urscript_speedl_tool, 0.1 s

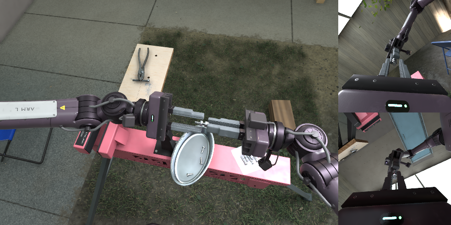R 72 509 249, -97 0 23, -21 -41 -89, 12. L 39 508 256, 97 0 -23, -15 74 -66, 25. Camera 878, -5 87 49, 100 6 0

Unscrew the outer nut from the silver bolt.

speedl(in_tool([0.004, -0.002, -0.001, 0.02, 0.03, 0.83]), a=5) # right
rq_move(255) # right
speedl(in_tool([0.004, 0.003, 0.003, -0.03, -0.02, 0.83]), a=5) # left
rq_move(254) # left
